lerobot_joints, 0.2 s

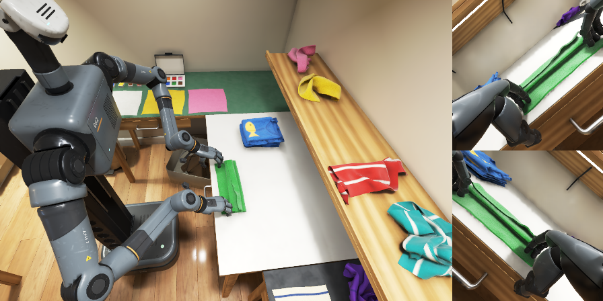R joints 7 54 -56 114 -11 -50 75, 480 -170 814, 14 1 -99, 99 9 14, 58, tips 17 9 123, 27 84 125, 6 84 124, -16 84 121. L joints 36 50 -88 111 -13 -62 100, 478 76 814, 17 -2 -98, -98 10 -17, 58, tips 17 -9 124, 27 -83 125, 6 -84 125, -16 -84 121. Torso joints 722. Base. Camera 413 -574 1721, 13 63 -77, 99 -14 5
{"right_j1.pos": 7.4, "right_j2.pos": 54.0, "right_j3.pos": -56.2, "right_j4.pos": 113.9, "right_j5.pos": -10.9, "right_j6.pos": -50.2, "right_j7.pos": 75.3, "right_grip.pos": 60, "right_thumb_x.pos": 16.8, "right_thumb_y.pos": 9.4, "right_thumb_z.pos": 123.4, "right_index_x.pos": 26.9, "right_index_y.pos": 83.9, "right_index_z.pos": 124.6, "right_middle_x.pos": 5.6, "right_middle_y.pos": 83.6, "right_middle_z.pos": 124.3, "right_ring_x.pos": -15.9, "right_ring_y.pos": 83.8, "right_ring_z.pos": 121.1, "left_j1.pos": 36.1, "left_j2.pos": 50.5, "left_j3.pos": -87.9, "left_j4.pos": 111.1, "left_j5.pos": -12.5, "left_j6.pos": -61.8, "left_j7.pos": 99.7, "left_grip.pos": 60, "left_thumb_x.pos": 16.8, "left_thumb_y.pos": -9.3, "left_thumb_z.pos": 123.7, "left_index_x.pos": 26.9, "left_index_y.pos": -83.1, "left_index_z.pos": 124.9, "left_middle_x.pos": 5.6, "left_middle_y.pos": -83.8, "left_middle_z.pos": 124.5, "left_ring_x.pos": -15.9, "left_ring_y.pos": -84.4, "left_ring_z.pos": 121.3, "t1.pos": 722.5, "forward.pos": 0.0, "left.pos": 0.0, "turn_left.pos": 0.0}

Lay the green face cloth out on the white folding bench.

{"right_j1.pos": 3.5, "right_j2.pos": 52.6, "right_j3.pos": -54.8, "right_j4.pos": 112.0, "right_j5.pos": -20.2, "right_j6.pos": -46.7, "right_j7.pos": 79.3, "right_grip.pos": 60, "right_thumb_x.pos": 16.9, "right_thumb_y.pos": 9.8, "right_thumb_z.pos": 123.4, "right_index_x.pos": 27.0, "right_index_y.pos": 83.3, "right_index_z.pos": 124.6, "right_middle_x.pos": 5.6, "right_middle_y.pos": 83.7, "right_middle_z.pos": 124.1, "right_ring_x.pos": -16.1, "right_ring_y.pos": 83.9, "right_ring_z.pos": 121.2, "left_j1.pos": 33.8, "left_j2.pos": 50.0, "left_j3.pos": -88.2, "left_j4.pos": 109.6, "left_j5.pos": -19.9, "left_j6.pos": -61.7, "left_j7.pos": 103.1, "left_grip.pos": 60, "left_thumb_x.pos": 17.0, "left_thumb_y.pos": -9.2, "left_thumb_z.pos": 123.7, "left_index_x.pos": 26.9, "left_index_y.pos": -84.1, "left_index_z.pos": 124.9, "left_middle_x.pos": 5.6, "left_middle_y.pos": -83.7, "left_middle_z.pos": 124.6, "left_ring_x.pos": -16.1, "left_ring_y.pos": -83.9, "left_ring_z.pos": 121.3, "t1.pos": 722.5, "forward.pos": 0.0, "left.pos": 0.0, "turn_left.pos": 0.0}
